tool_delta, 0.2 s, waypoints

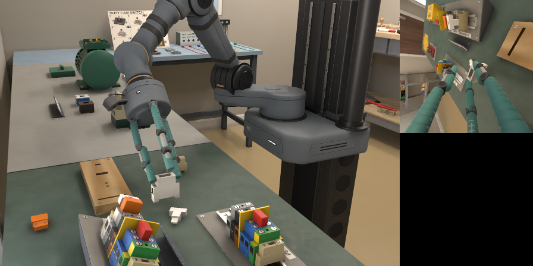R -67 352 734, 30 64 -70, -93 37 -6, 47. Base. Camera 437, 0 35 94, 100 -1 0

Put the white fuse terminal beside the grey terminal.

R513474508500500500487 B500500500
